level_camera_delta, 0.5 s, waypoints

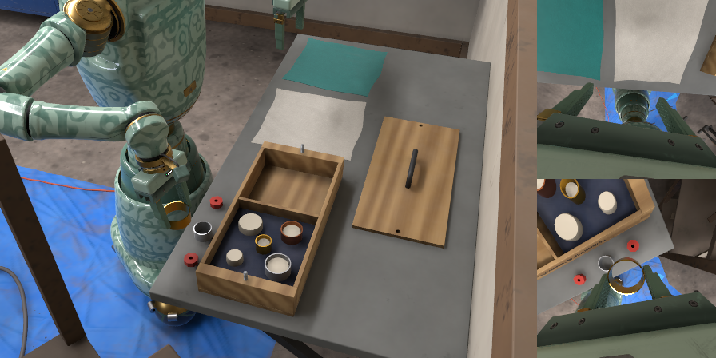R -199 843 812, 17 98 -11, -54 0 -84, 57. L 48 745 1360, 0 100 -1, -44 -1 -90, 110. Base. Camera 952, -1 68 73, 100 1 0

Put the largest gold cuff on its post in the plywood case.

R634500524501545500493 L500500500 B500500500
